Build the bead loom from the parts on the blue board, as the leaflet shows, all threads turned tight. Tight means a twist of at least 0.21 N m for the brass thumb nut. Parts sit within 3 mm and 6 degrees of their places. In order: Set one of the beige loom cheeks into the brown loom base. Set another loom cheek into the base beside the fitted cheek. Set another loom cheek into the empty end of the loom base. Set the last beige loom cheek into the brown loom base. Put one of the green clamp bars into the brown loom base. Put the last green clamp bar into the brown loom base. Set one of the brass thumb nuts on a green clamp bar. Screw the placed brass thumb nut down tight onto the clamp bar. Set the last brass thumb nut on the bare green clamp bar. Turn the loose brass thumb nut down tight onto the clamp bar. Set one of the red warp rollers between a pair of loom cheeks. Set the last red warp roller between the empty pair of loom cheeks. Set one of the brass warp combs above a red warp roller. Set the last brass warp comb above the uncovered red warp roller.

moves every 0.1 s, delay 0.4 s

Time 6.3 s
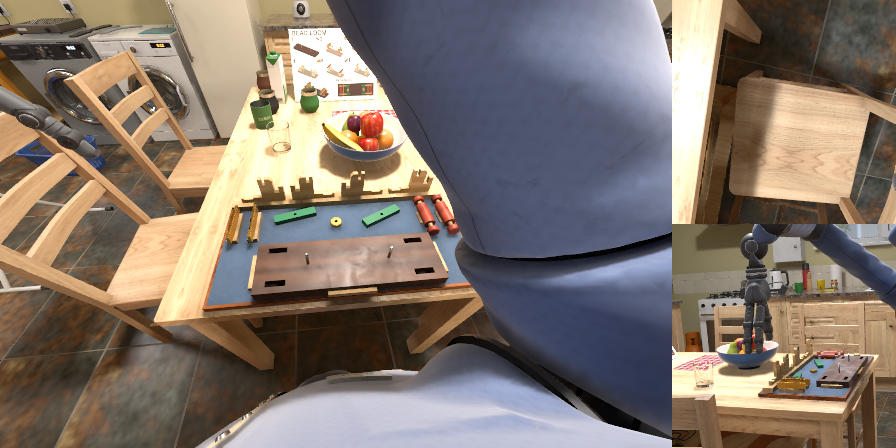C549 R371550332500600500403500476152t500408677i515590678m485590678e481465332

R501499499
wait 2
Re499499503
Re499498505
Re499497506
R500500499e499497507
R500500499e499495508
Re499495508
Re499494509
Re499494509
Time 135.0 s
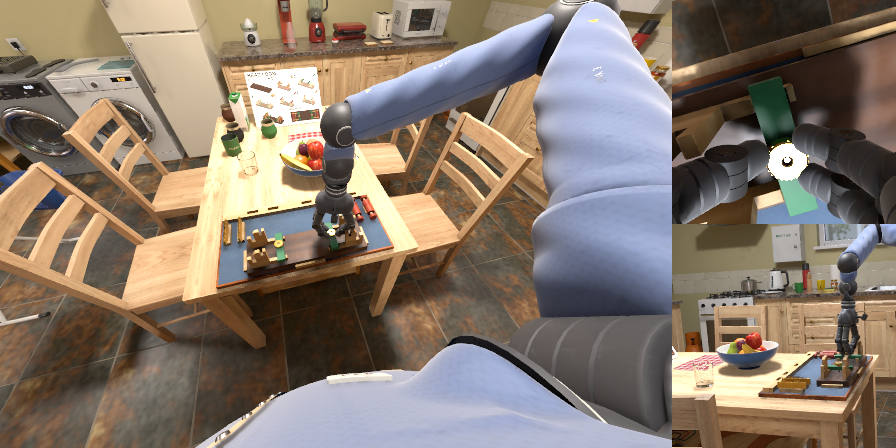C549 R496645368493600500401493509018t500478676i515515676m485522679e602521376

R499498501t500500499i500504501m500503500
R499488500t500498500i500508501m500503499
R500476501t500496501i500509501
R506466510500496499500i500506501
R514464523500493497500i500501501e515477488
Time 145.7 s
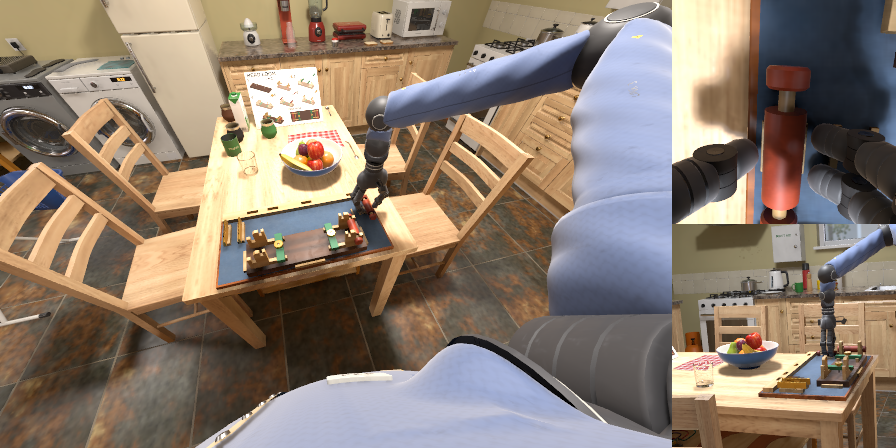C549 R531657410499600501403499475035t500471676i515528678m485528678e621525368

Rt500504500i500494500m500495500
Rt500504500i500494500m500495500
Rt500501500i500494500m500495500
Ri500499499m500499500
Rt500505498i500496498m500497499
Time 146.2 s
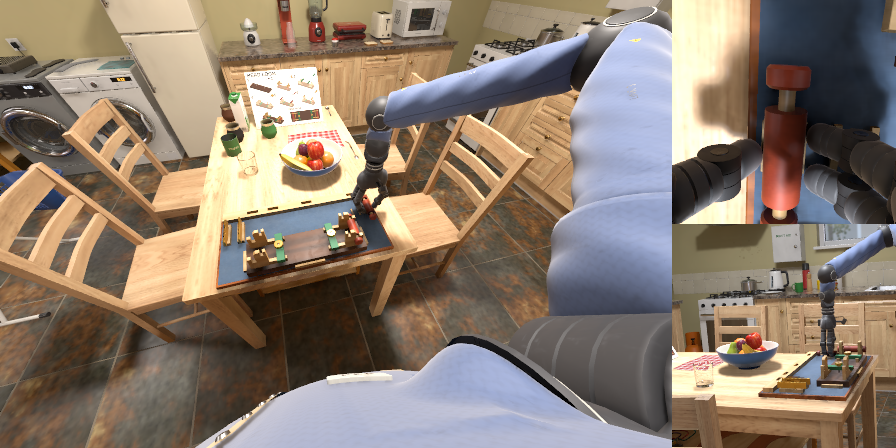C549 R531657410499600501403500476028t500474676i515524678m485525678e621526368

Rt500510497i500493497m500495498
Rt500513496i500490497m500492497
hold
Rm500491497
hold
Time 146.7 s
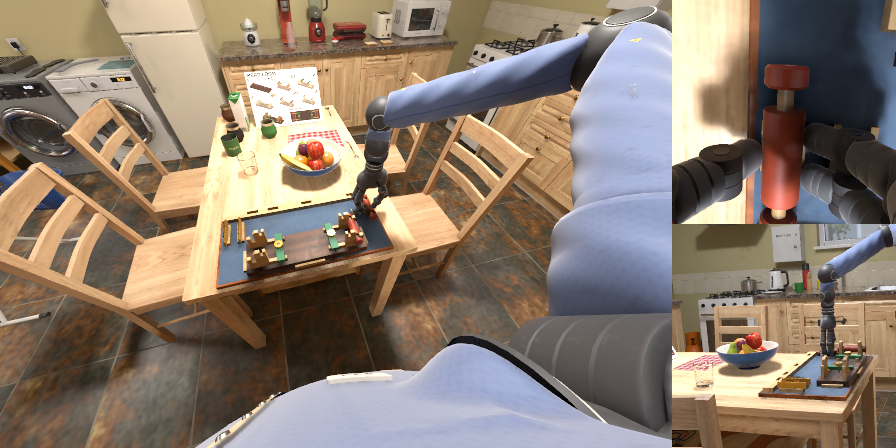C549 R531657410499600501403500476024t500475676i515522678m485522678e621526368

hold
R499490499
R499481499
R497471497
R494464494e501483495
R483457489e493479498
R471457483e485478502
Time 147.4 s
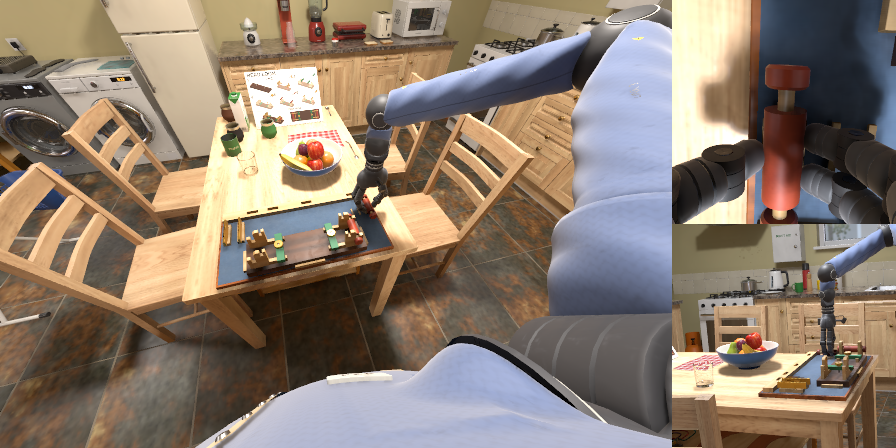C549 R531655410499600501403499476023t500476676i515521678m485522678e621525367

R459465476e476481507
R453475472e469485511
R450484470e466489513
R449490469e462495515
R448495468e460497515
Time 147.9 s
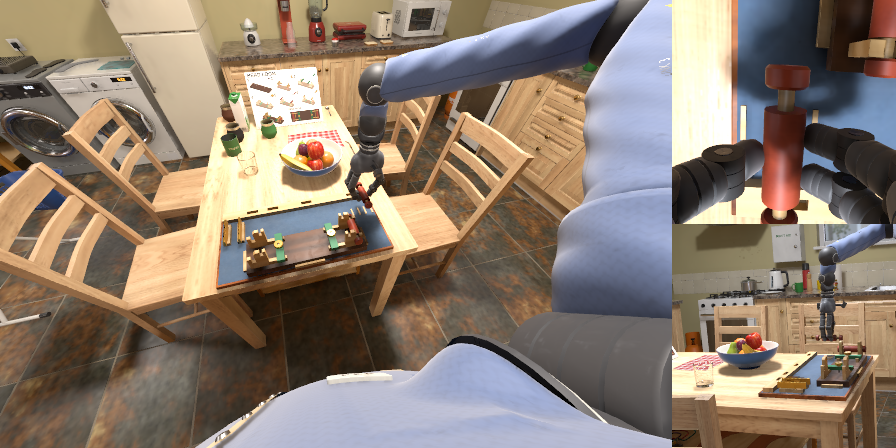C549 R522635405499600501403499476023t500476676i515521678m485522678e619515366

R448498468e457499515
R448499468500501501500e455498513
R448499468
R449498469
R449498469e451501509
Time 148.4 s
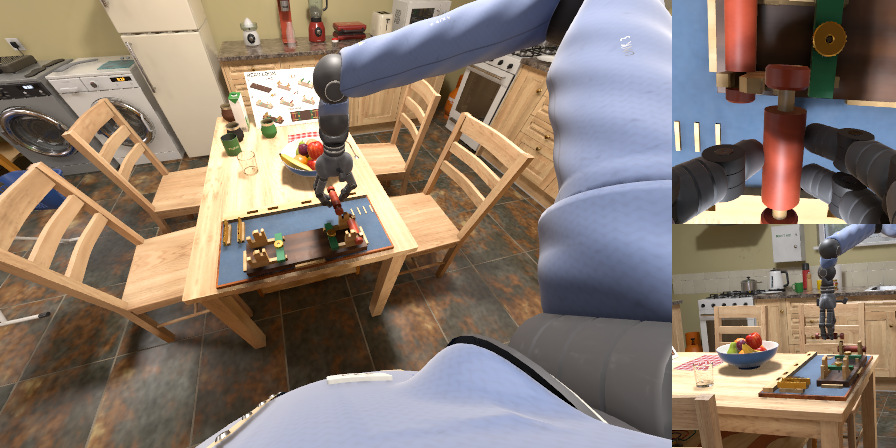C549 R495629389500600501403500476023t500476676i515521678m485522678e599508373

R448499468e448500507
R448499468e448502505
R448499468e448504503
R448498469e447503500
R449498469e448502498
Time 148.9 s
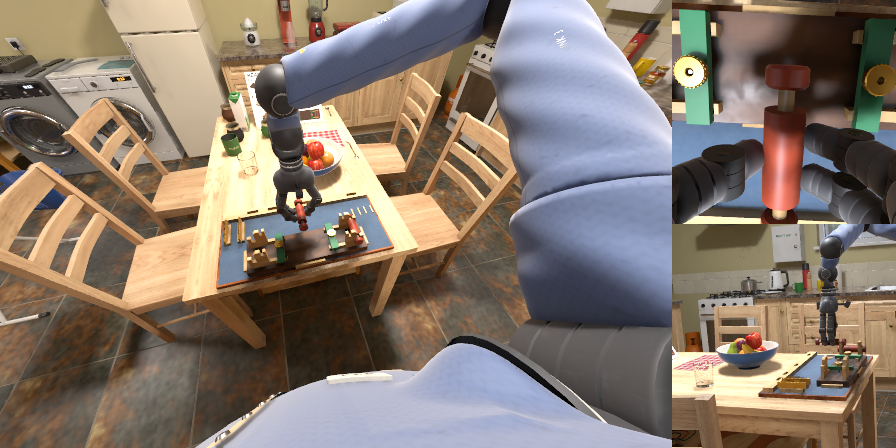C549 R468629373500600501403500476023t500476676i515521678m485522678e572507380

R453499471e452504497
R463502477e462506497
R475505484e474507498
R487503492
R496500497
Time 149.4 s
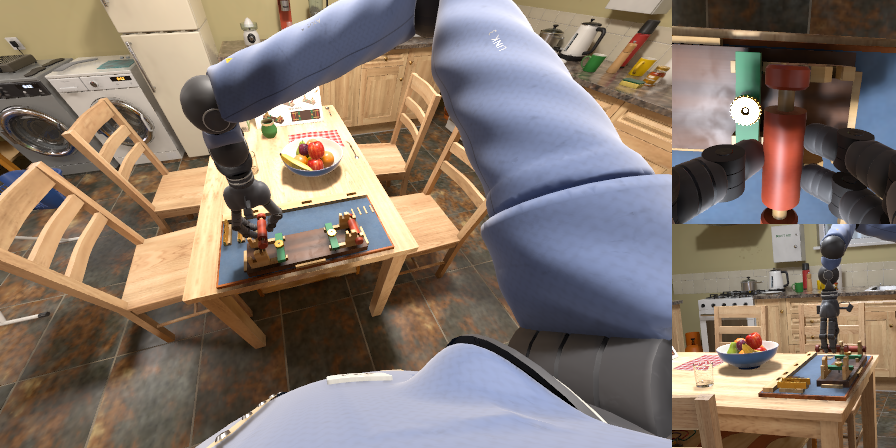C549 R440629357499600501403500476023t500476676i515521678m485522678e542507381

hold
hold
R503501499
R506504500499499500500
R505505500
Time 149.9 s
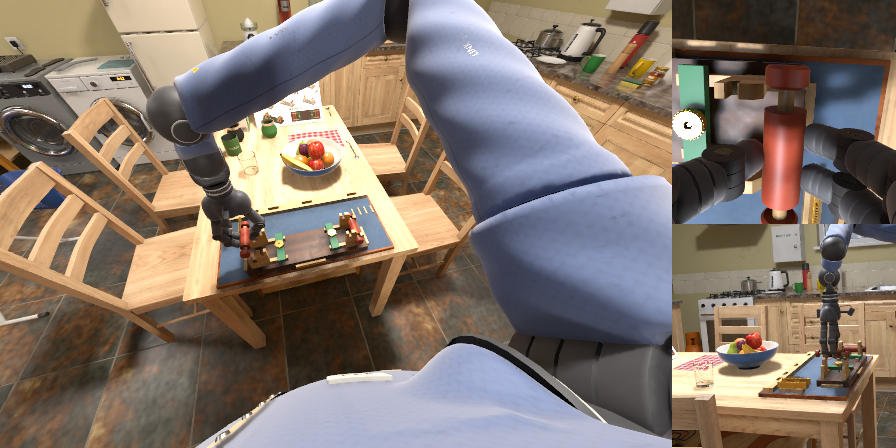C549 R431631352499600501403499476023t500476676i515521678m485522678e529508379

R502506500
R501509499
R501513499
R500515499
R500514499
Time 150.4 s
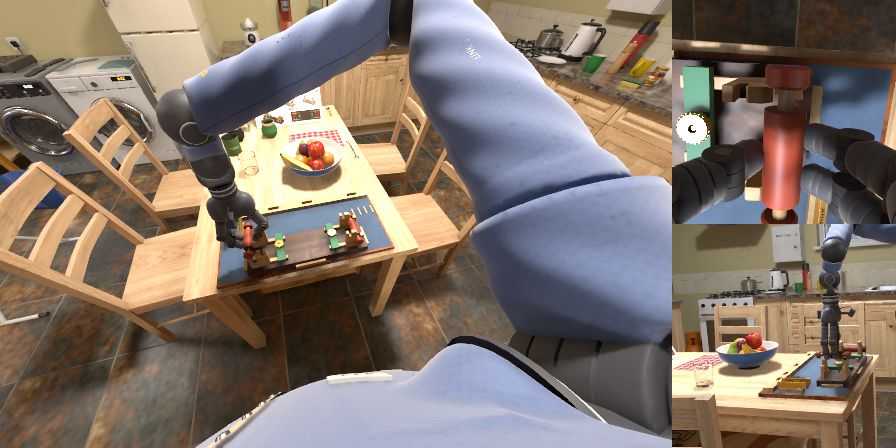C549 R433633352499600500403499476023t500476676i515521678m485522678e532510380

R500512499
R500511499
R500512499e497507501
R500513499
R499508499
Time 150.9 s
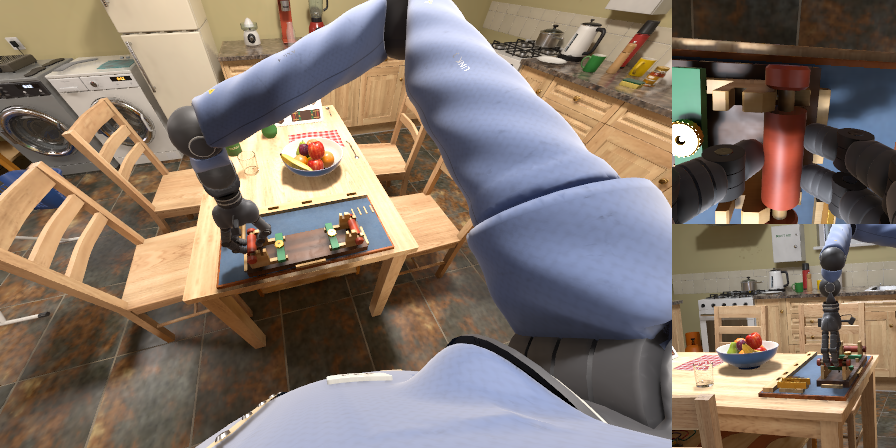C549 R434640352499600500403499476023t500476676i515521678m485522678e531515382

hold
hold
Rt500509497i500493498m500494498
Rt500503499i500498499m500498499
Rt500499500i500501500m500501500
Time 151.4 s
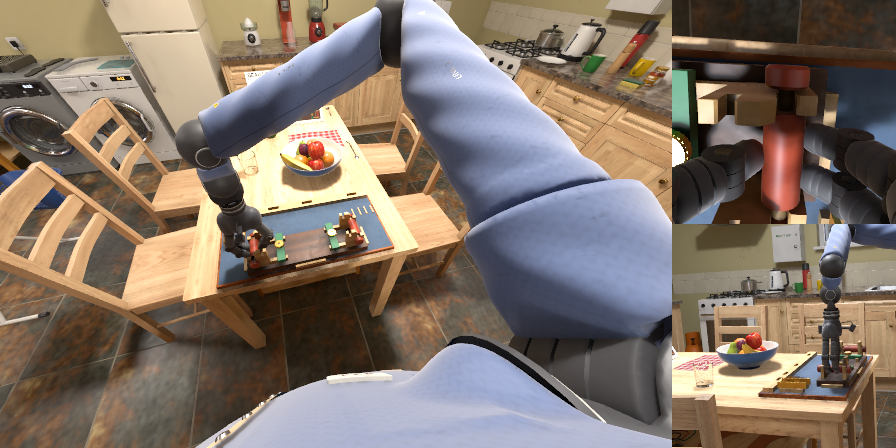C549 R434646352499600500403499476023t500476676i515521678m485521678e530518383

Rt500498500i500502500m500502500
Rt500497500i500503500m500503500
Rt500497500i500503500m500503500
hold
Rt500499500i500503500m500502500
R500497499i500502500
R500486499
R498473500t500504500i500495500m500496500
R491464505t500505500m500495500
R483463511i500494500
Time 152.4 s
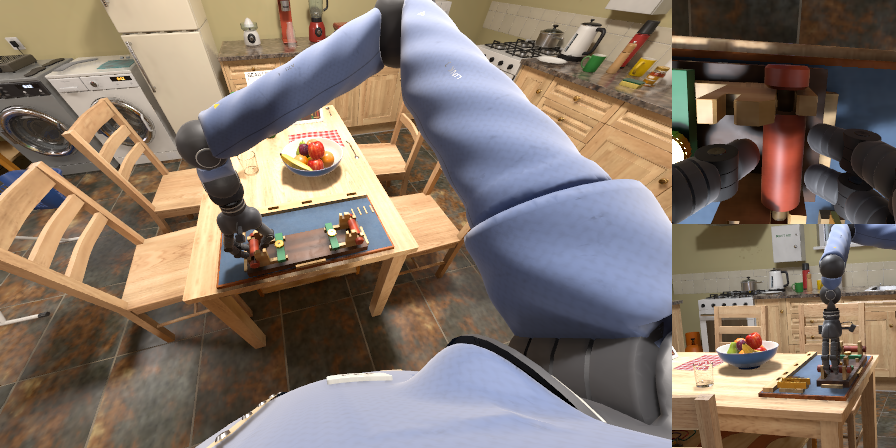C549 R434646352499600500403499476032t500472676i515526678m485526678e530519383

R469474521500500501500i500499500m500499500e486487493
R459489528t500503499i500497499m500498499e476497494
R454499532499500502500t500503500i500498500m500498500e471506495
R454503532t500503499i500497499m500498499e471510496
R457510531500500503500t500506498i500494498m500495499e470514496
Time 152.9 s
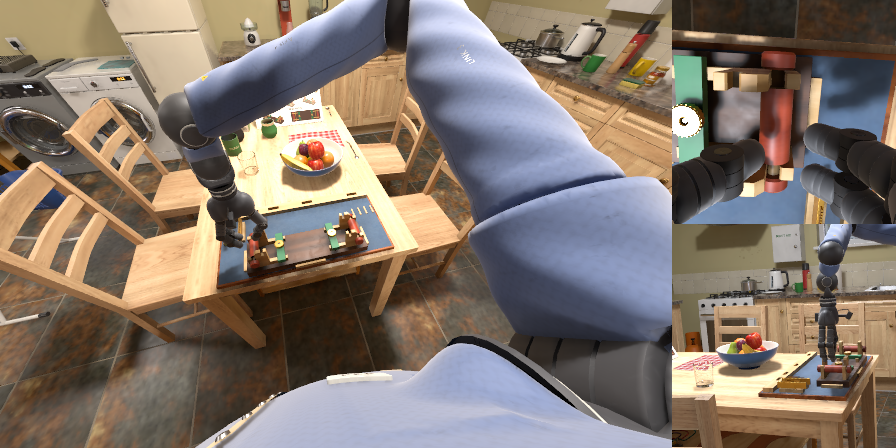C549 R430632355499600500403499476024t500476676i515522678m485522678e530511380

R462518527t500501500i500499500m500499500e471520497
R474525518501500502500t500503500i500498500m500498500e480523500
R486526509t500497501i500503501m500501501
R495516503t500498501m500501501
R499505499
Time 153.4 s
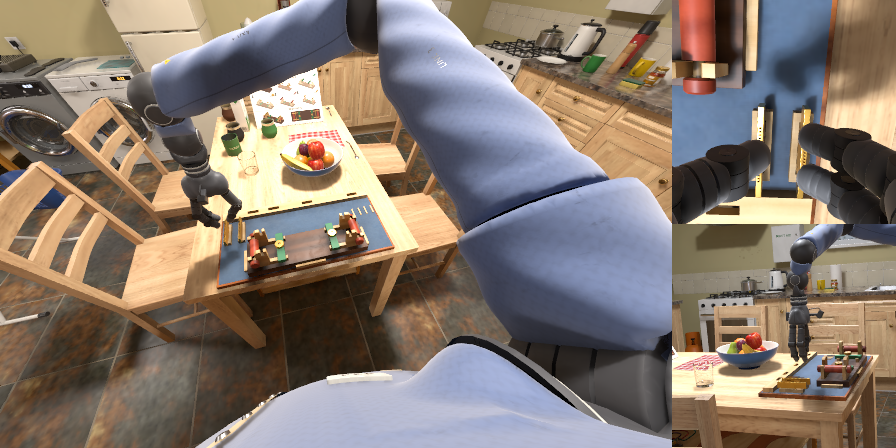C549 R408632372496600498403495476016t500480675i515518677m485519677e515512377

Rt500499501
hold
R500501499
R500507500
R501513500501500501500
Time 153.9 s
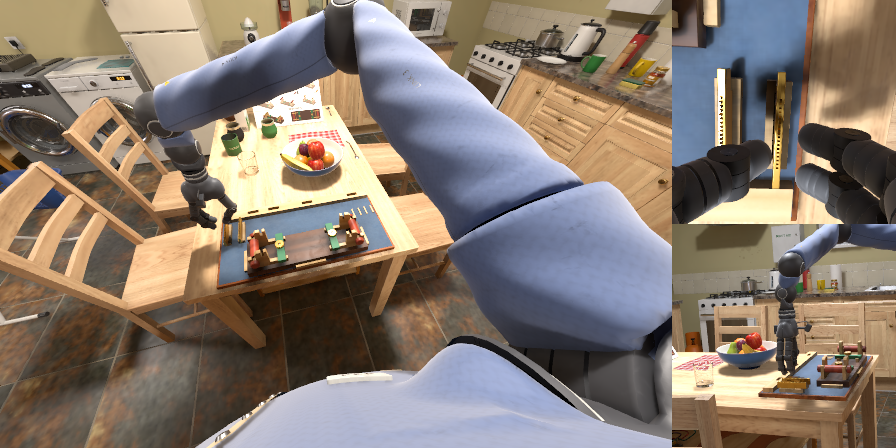C549 R401641377494600498403494476017t500480676i515519678m485519678e509520377

R501520499
R501523499
R500520499
R499514498e495509500
R499507499
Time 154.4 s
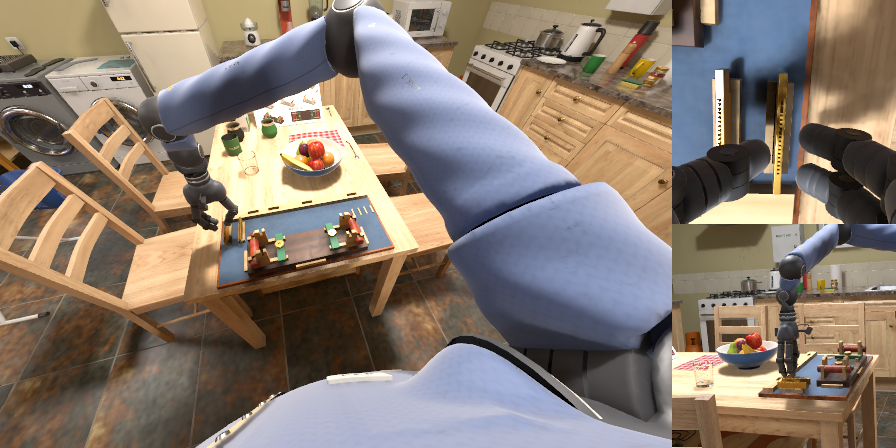C549 R401644377494600499403494475018t500479677i515519678m485520678e509522378

hold
R500500499
Rt500505500i500497500m500496500
Ri500496500m500495500
Rt500506500i500496500m500495500
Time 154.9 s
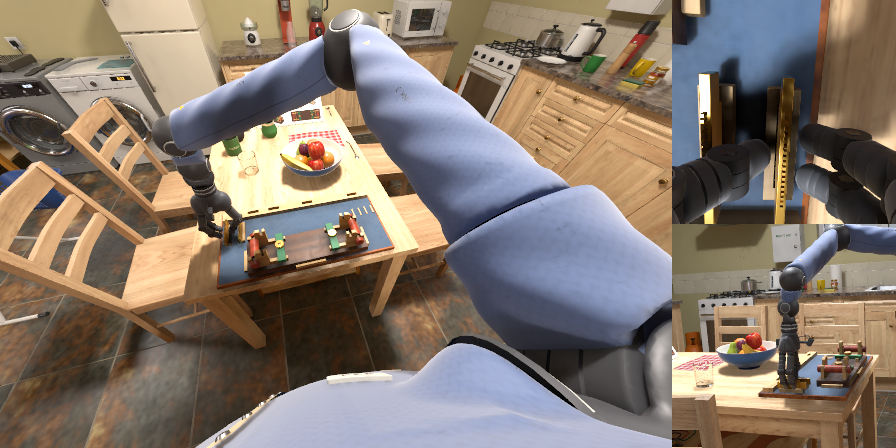C549 R401654377493600499403493475018t500479677i515519678m485520678e508527379

Rt500505500i500496500m500495500
Rt500505500i500496500m500495500
Rt500503500i500496500m500495500
Rt500500499i500496500m500500499
Rt500504498i500499499m500497498
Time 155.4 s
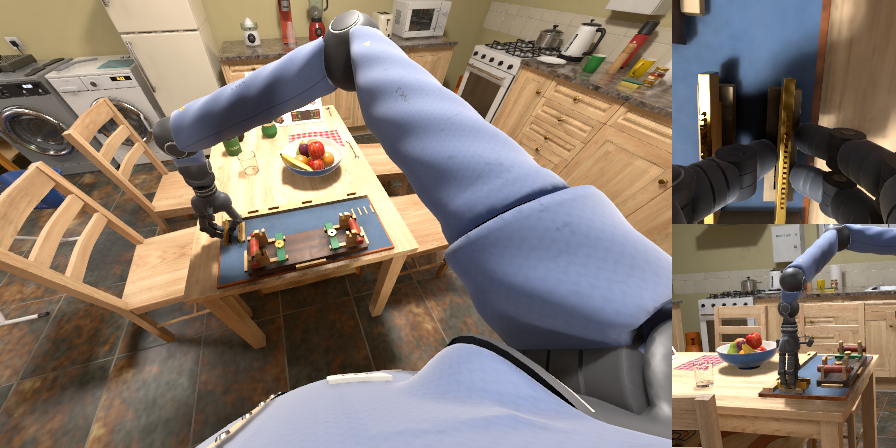C549 R401654377493600499403493475008t500485677i515516678m485515678e508528379

Rt500509496i500497498m500494497
Rt500514495i500494497m500491497
Rt500513495i500492497m500490497
hold
Rm500490496
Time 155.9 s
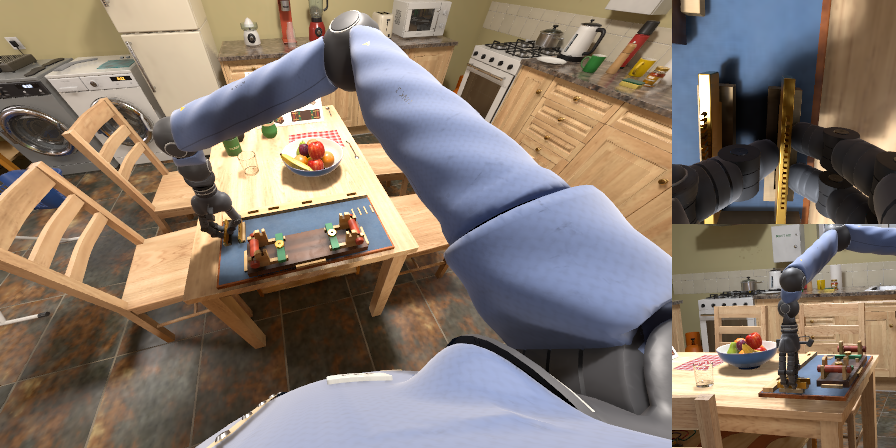C549 R401654377493600499403493475004t500486677i515513678m485513678e508528379

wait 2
R499494499
R499488499
R500482499
R500478499
R501472498
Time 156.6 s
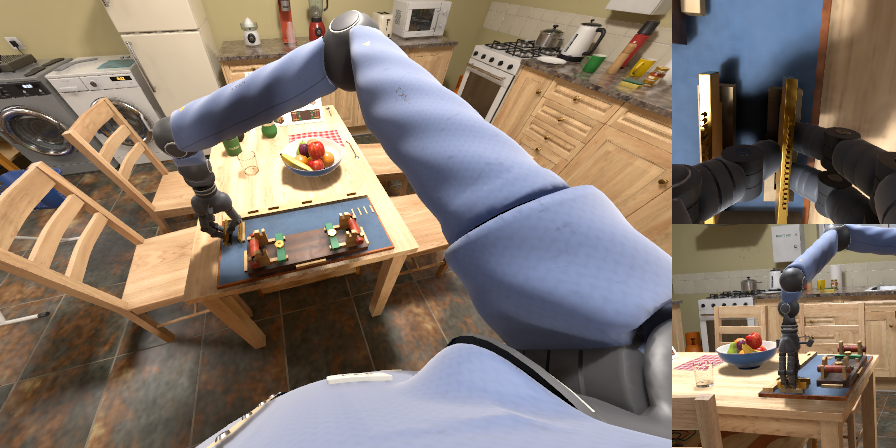C549 R401654377493600499403493475002t500488677i515513677m485512678e508528379

R504466496e507481498
R513460492e516475499
R524459486499500499500e525475501
R535468479e534481504
R543480475498500499500e539487506
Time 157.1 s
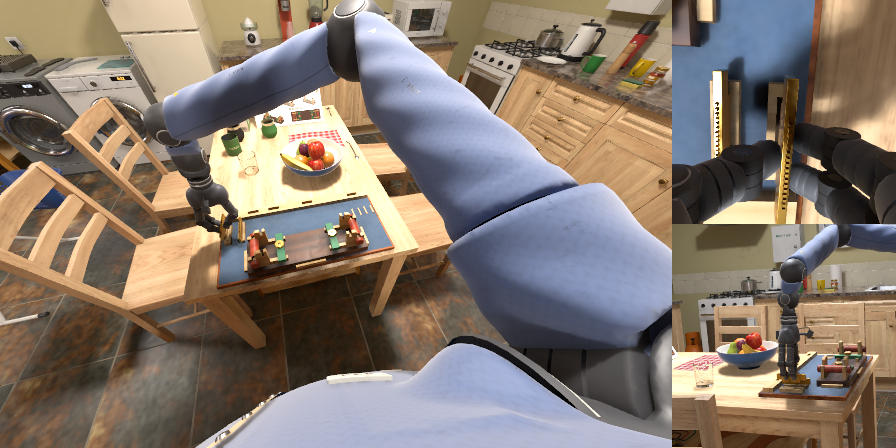C549 R401645377493600499403493475002t500488677i515513678m485512678e510522378

R547490473e541493507
R548496473498500499500e540498507
R546499473e538501506
R542500475498500499500e536501505
R533502480
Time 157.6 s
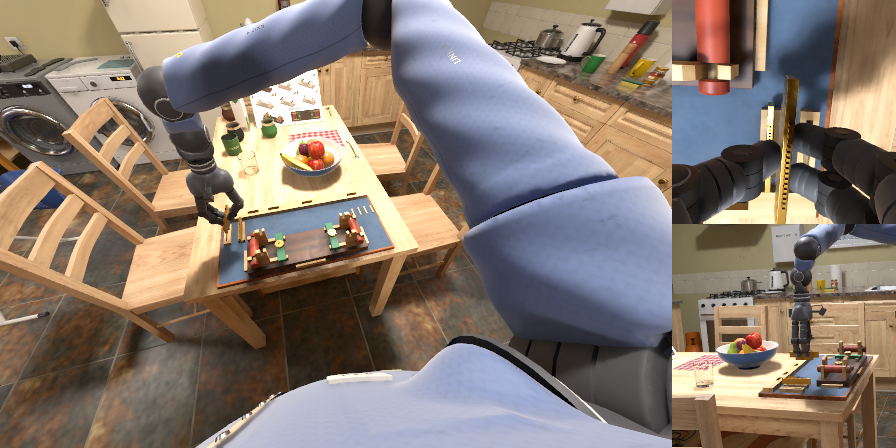C549 R416627369493600498403493476002t500488677i515513678m485512678e525510379

R522504486
R510504492
R502501497499500499500
hold
hold
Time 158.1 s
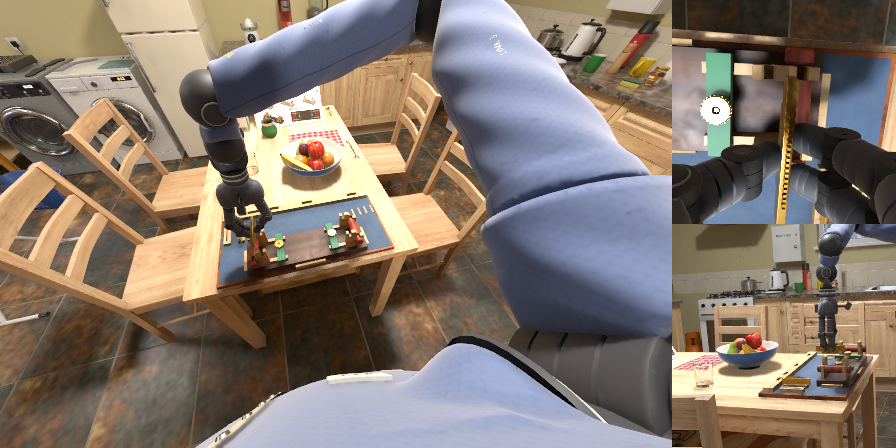C549 R438627356493600497403493476002t500488677i515513678m485512678e544509382

R500499498499498498500
R500500498499497497500
R499501499
R499502499
R500503499
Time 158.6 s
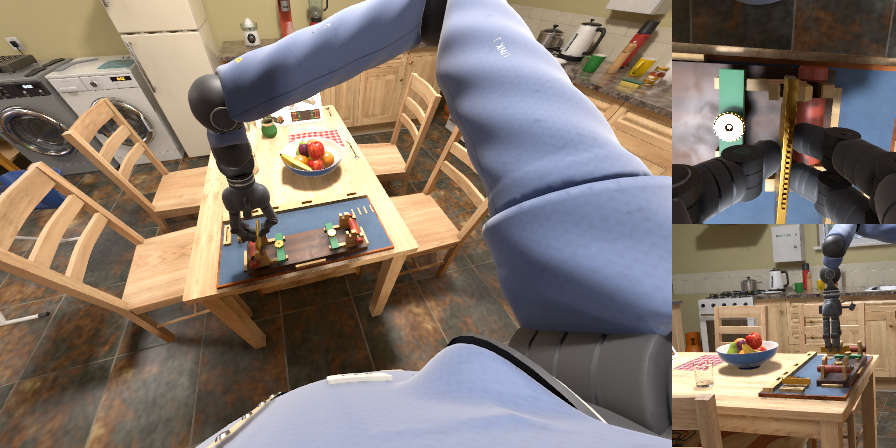C549 R441629354494600496403493476002t500488677i515513678m485512678e546510382

R500505499
R500507499
R499509499
R499511499
R500513498
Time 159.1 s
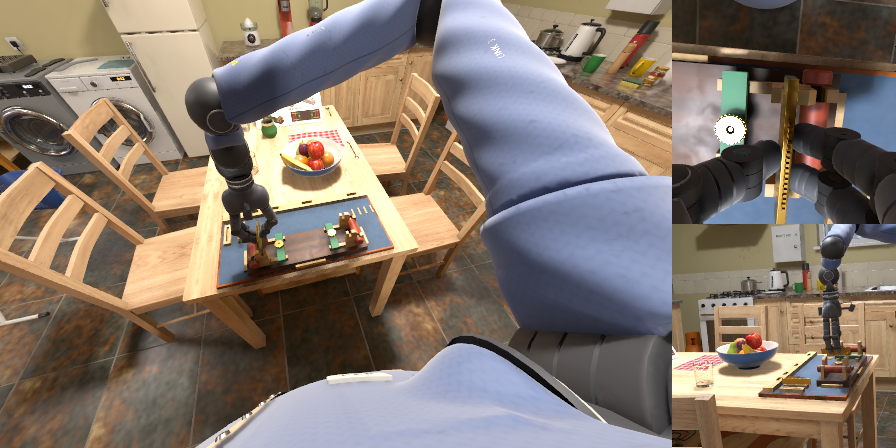C549 R441630354497600494404496473002t500488677i515513678m485512678e544510382

R500509498
hold
hold
R500500498503500501500e500497499
R500500498505500502500
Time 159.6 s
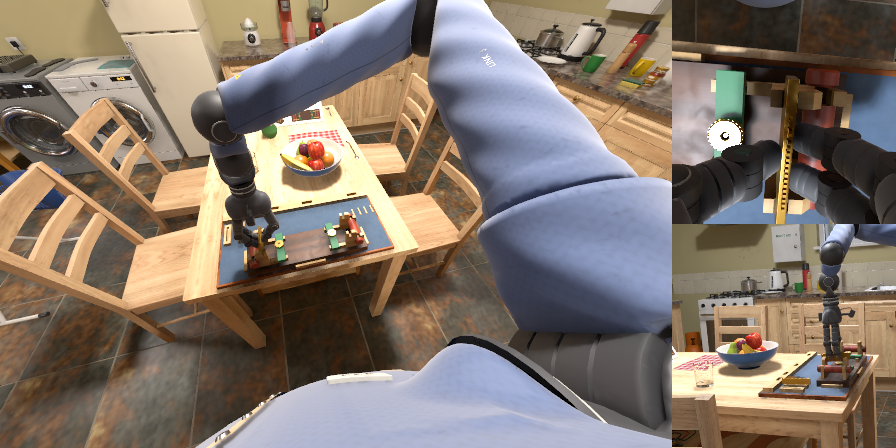C549 R441636354497600494404496473002t500488677i515513678m485512678e543515383

R500501498505499502500
R500502498
R499500499502500501500
hold
hold
